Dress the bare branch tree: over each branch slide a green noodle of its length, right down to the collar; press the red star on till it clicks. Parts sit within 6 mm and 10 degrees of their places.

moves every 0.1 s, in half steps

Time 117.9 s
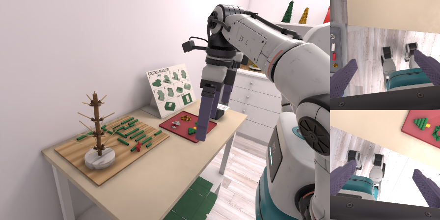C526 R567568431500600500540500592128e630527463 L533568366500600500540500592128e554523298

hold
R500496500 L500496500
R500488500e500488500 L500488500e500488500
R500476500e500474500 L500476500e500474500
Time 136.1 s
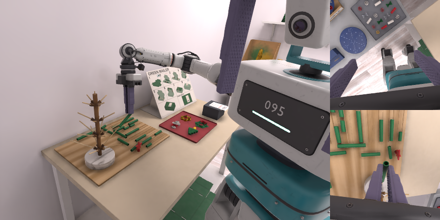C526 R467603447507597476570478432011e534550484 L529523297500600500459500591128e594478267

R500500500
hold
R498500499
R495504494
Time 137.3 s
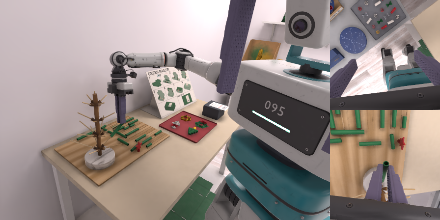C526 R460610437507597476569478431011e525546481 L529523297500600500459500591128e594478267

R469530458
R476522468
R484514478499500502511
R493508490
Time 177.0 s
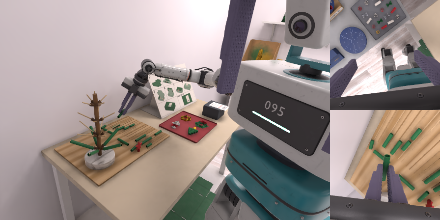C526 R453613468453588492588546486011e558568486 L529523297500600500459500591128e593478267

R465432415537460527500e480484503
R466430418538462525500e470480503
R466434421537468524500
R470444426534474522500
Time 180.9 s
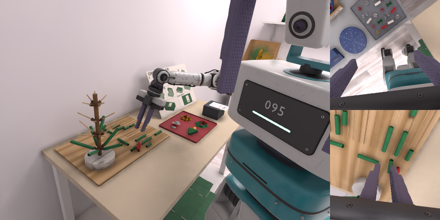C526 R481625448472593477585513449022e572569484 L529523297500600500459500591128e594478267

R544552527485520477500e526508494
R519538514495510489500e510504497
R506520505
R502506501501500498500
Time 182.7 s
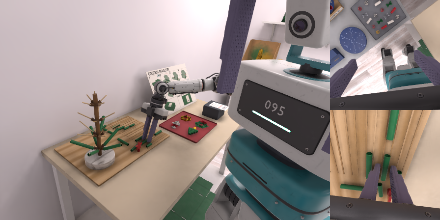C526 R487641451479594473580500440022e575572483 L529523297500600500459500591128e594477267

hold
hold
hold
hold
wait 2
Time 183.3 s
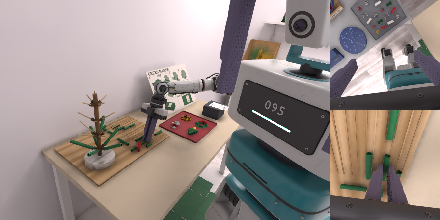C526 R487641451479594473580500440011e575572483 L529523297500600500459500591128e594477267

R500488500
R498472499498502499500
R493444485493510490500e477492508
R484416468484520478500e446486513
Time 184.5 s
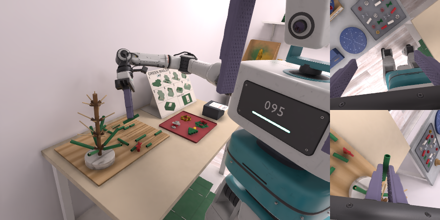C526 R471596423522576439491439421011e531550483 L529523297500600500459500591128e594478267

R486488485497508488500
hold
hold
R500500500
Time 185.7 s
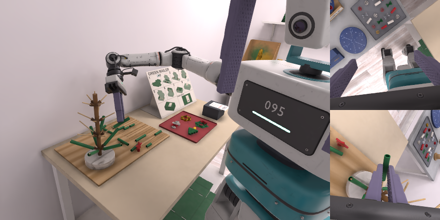C526 R462600419523574437487439422011e521544478 L529522297500600500459500591128e594478267

R452530485
R459526488
R471518492500502500511
R484508495
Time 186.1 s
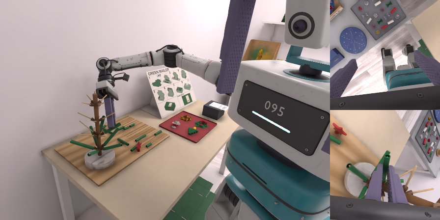C526 R454605417523574437486439422011e512541472 L529523297500600500459500591128e594478267

hold
R500500500500500503500
hold
hold
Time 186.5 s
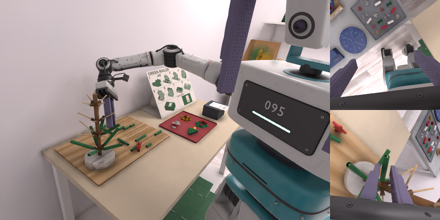C526 R454605417523575437487439422022e512541472 L529522297500600500459500591128e594478267

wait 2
R498494506
R497488515501500498500
R499488542512504494500
R502496568525510489500
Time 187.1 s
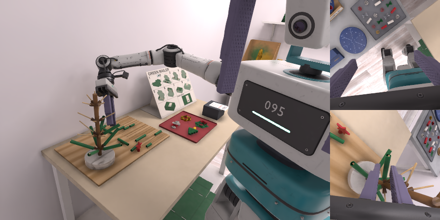C526 R454603421523576440485442420022e512540472 L529523297500600500459500591128e594478267

R500520589541524481500
R498546598554534473500
R498572585552538469500
R499590566542536469500e457518464
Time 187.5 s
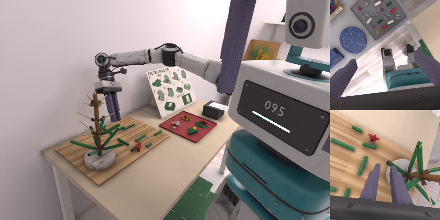C526 R454612440528588462457476413022e509539469 L529522297500600500459500591128e594478267

R504598550528530471500e456534458
R510594534518522476500
R509570521509512484500
R506542509506504492500
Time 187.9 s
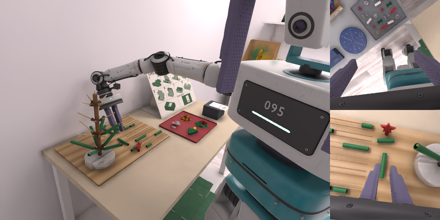C526 R456631449539587469441498420022e500547460 L529523297500600500459500591128e594478267

R502518504
R499506502500500500500
hold
hold
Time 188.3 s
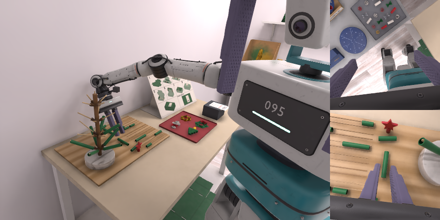C526 R456633449540586470440500420022e498549458 L529522297500600500459500591128e594478267

R501512498
R501524498
R500530500
R499528502
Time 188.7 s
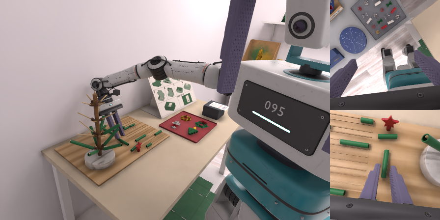C526 R456637449540586470440500420022e498552457 L529523297500600500459500591128e594478267

R500520500
R498512499
R500506500502500501500
hold
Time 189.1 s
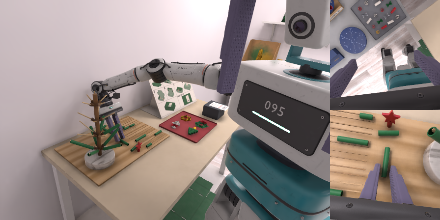C526 R456641449540587470440500420022e497553456 L529523297500600500459500591128e594478267

hold
R500498500500500500478
hold
R500500500
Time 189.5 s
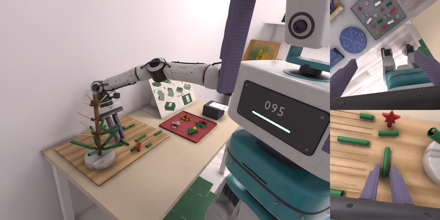C526 R456640449540587470440500420022e497553456 L529523297500600500459500591128e594478267

hold
hold
hold
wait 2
R500492500
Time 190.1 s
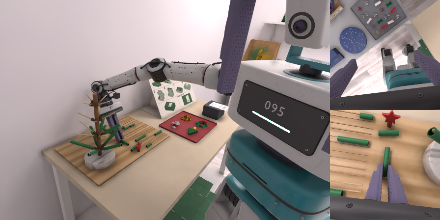C526 R456640449540587470440500420011e497553456 L529523297500600500459500591128e594478267

R497480500502498501500
R486462499510492507500
R468450496518482513500
R442448495530472520500
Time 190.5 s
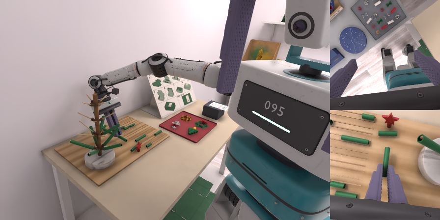C526 R452633449537591479446503416011e498547458 L529522298500600500459500591128e594478267

R417450492540464527500
R398450488539464531500
R391450483532466531500
R391452470522466531500
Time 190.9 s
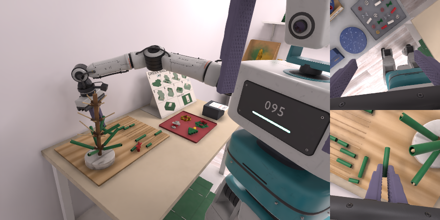C526 R435623447521597510465517408011e492539448 L529523297500600500459500591128e594478267

R392454454515468531500
R405452433505466531500
R425450416498464526500
R453452402496460522500
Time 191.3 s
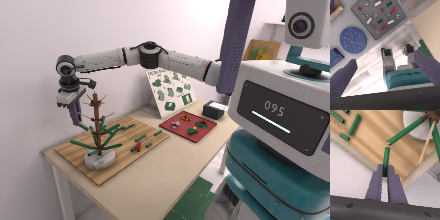C526 R411611433493598520488519403011e488535438 L529523297500600500459500591128e594478267

R477452392500456517500
R498454390505456511500
R514456392510456507500
R527460398515456503500
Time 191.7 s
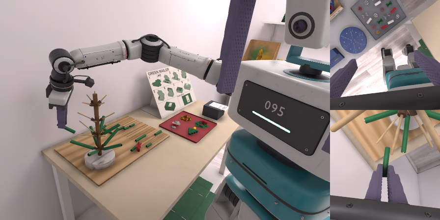C526 R409601409476595518519523405011e489528436 L529523297500600500459500591128e594478267

R536462403522456501500
R542466412526458499500
R545470424527462497500
R539482449521472495500
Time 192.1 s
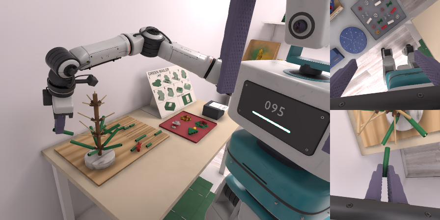C526 R418593389469591527547539421011e488521427 L529523297500600500459500591128e593478267

R529494477514484495500
R515500493507492497500
hold
hold
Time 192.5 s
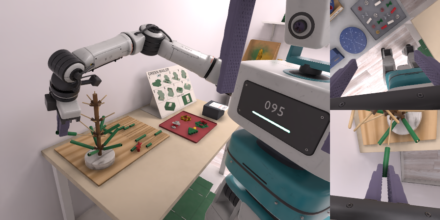C526 R422592386469590531554544428011e488520424 L529523298500600500459500591128e593478267

R504506505
R509510511
R509510514
R509510514
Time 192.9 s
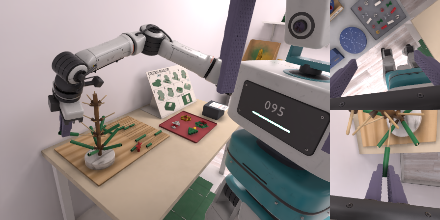C526 R423594388468590530554543428011e488520427 L529522297500600500459500591128e594478267

R515514521e505496521
R522520528e506500529
R527526534e508518547
R528528540e508526553
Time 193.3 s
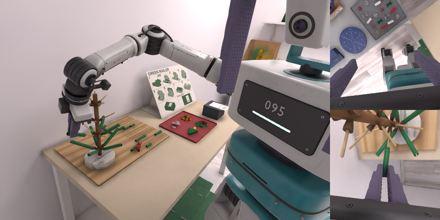C526 R428598393468590530554543428011e490521434 L529523297500600500459500591128e594478267

R524524535
R520518524500502500511
R511510513
hold
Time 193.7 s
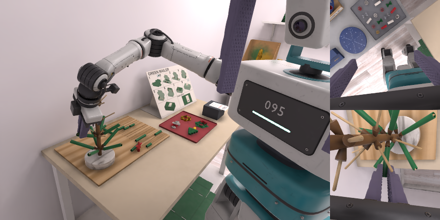C526 R432602399468590530553543427011e492524441 L529522297500600500459500591128e594478267

hold
hold
hold
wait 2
R504490498
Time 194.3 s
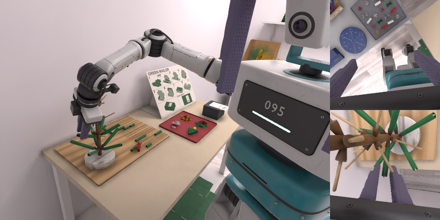C526 R432602399469590531553543427022e492524441 L529523297500600500459500591128e594478267

R503480492498502499500
R484470481484518501500
R460468476470538503500
R437492499464556501500
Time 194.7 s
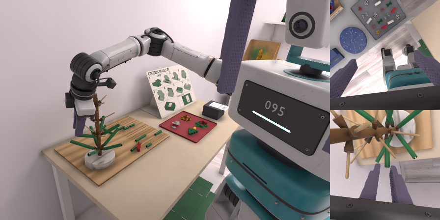C526 R428596396472593524542535416022e491523439 L529522297500600500459500591128e594478267

R419520530464566501500
R421540561472566502500
R433548585480562500500
R449552601489556502500
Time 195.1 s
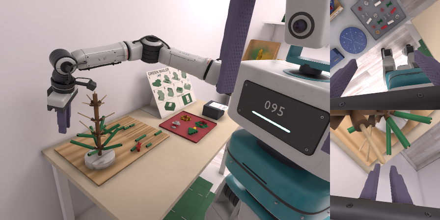C526 R412603408482597515496515401022e488531437 L529523297500600500459500591128e594478267

R462552611495550506500
R476552618501544508500
R492550623505538511500e511518540
R507546624508534513500
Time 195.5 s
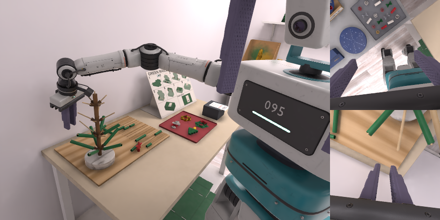C526 R407614433483596520462513408022e489537442 L529523297500600500459500591128e594478267

R521540621508528516500
R539538617510522520500
R554532606511516525500e578518611
R571528586509510529500
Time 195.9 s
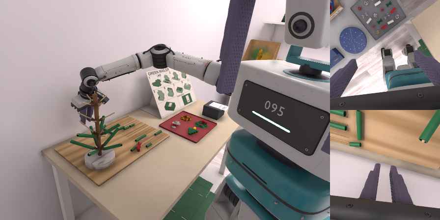C526 R414622456475592530446512417022e501540462 L529523297500600500459500591128e594478267

R582524564508504530500
R586524535506498532500
R579526513504494528500
R557530500501494518500
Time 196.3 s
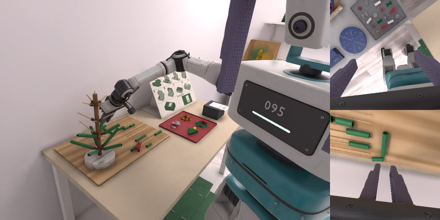C526 R434628467453581535443502418022e525548481 L529522298500600500459500591128e593478267

R529532494500496510500
R510522497
R501508498
hold
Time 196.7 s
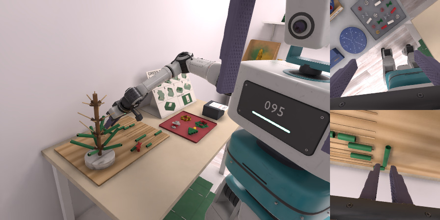C526 R437633466449579534444500417022e528549482 L529523297500600500459500591128e594478267

hold
R500512500
R500524500
R500530500
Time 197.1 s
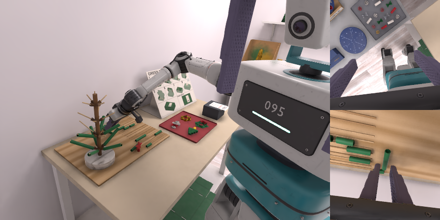C526 R437636466449579534444500417022e527548482 L529523297500600500459500591128e594478267

R502528501
R500520500
R500512500
R500506500
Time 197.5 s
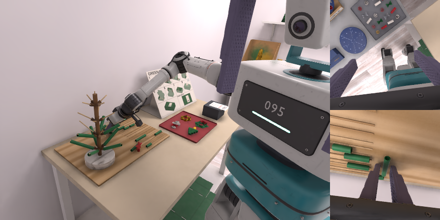C526 R437640467449579534444500417022e525548480 L529522297500600500459500591128e594478267

hold
hold
R500500500500500500478
hold
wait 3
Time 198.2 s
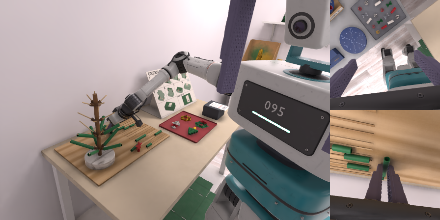C526 R437640467449579534444500417011e524548480 L529523297500600500459500591128e594478267

hold
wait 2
R500490500
R502478497
R513458489498502499500
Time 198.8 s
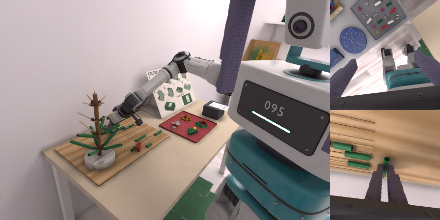C526 R437638466449579534444500417011e526548481 L529523297500600500459500591128e594478267

R530440480495506496500
R554440460489510495500e536500519
R573448440483514493500
R583456427478518489500
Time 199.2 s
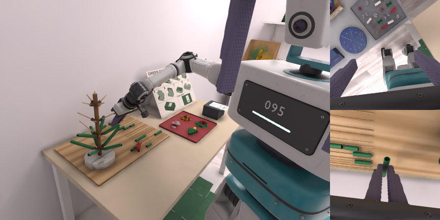C526 R448626457454583531439495421011e534549484 L529522297500600500459500591128e594478267

R583458420475520490500
R578460413473520490500
R570460407471522489500
R556456402470524490500
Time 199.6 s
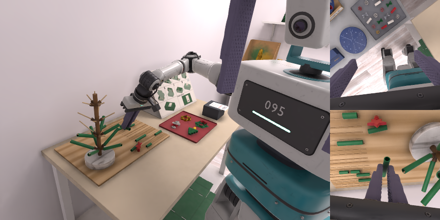C526 R465616439463591519427485433011e535549485 L529522297500600500459500591128e594478267

R542454395470524493500
R524452389471524496500
R506450386471524499500
R491450387473520503500
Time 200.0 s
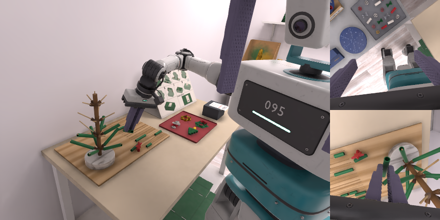C526 R470607418467594507417475450011e523545480 L529522297500600500459500591128e594478267

R477452389474518508500
R465456398477516511500e436464449
R460462409482512511500e445460450
R463474439487508511500e465478467
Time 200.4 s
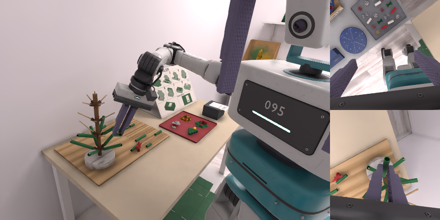C526 R463595393460592495414461468011e509537469 L529523297500600500459500591128e594478267

R471490469493504507500
R483498490496502505500
hold
hold
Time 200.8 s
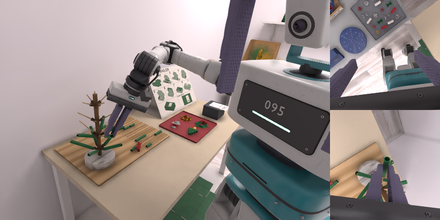C526 R459594389457590493415457471011e506536466 L529522298500600500459500591128e594478267

hold
R496504505
R492508511
R492510514
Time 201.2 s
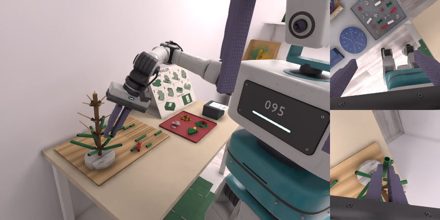C526 R459595389457590493415457471011e507537467 L529523297500600500459500591128e594478267

R491512516
R485514521
R480520528
R474526536
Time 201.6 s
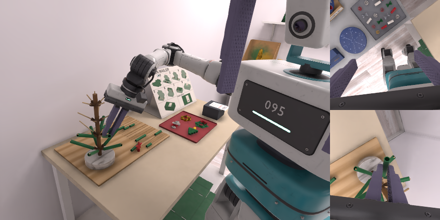C526 R456597393457590493415457471011e509539470 L529523297500600500459500591128e594478267

R471528540
R474524536
R481518526500500500511
R491508513
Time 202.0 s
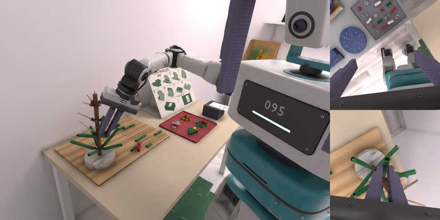C526 R450604402457590493415457471011e513542473 L529522297500600500459500591128e594478267

hold
hold
hold
hold
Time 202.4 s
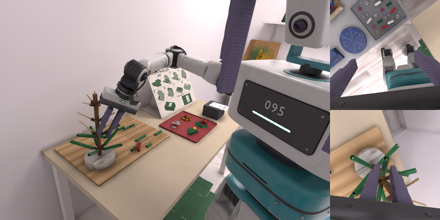C526 R450604402457590493414457471022e514542474 L529523297500600500459500591128e594478267

hold
hold
R504492501
R513486502
R537482510498508496500
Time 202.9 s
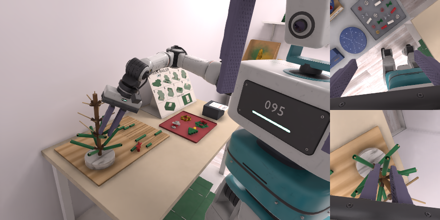C526 R452602403457590493414457472022e514542474 L529523297500600500459500591128e594478267

R562486520494518491500
R582508537490530483500
R589532555488540476500
R566550575487548471500
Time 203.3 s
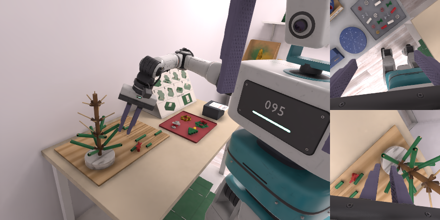C526 R469605412469595495405468497022e525545480 L529523297500600500459500591128e594478267

R535558592488552469500e560522526
R506558598492550470500e545522516
R489556601494546474500
R489556601498544479500
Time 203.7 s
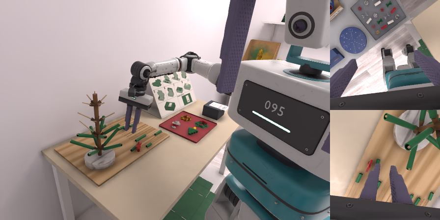C526 R470618434488599496407490535022e535549485 L529522297500600500459500591128e594478267

R504560600502542480500
R520562589503538482500
R532564572502532487500
R528552547502520494500
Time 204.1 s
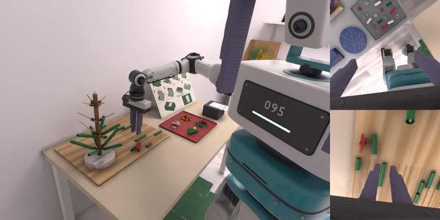C526 R475631451499600499419500558022e540550486 L529523297500600500459500591128e594478267

R518534523502510497500
R507516507
R502506501
hold
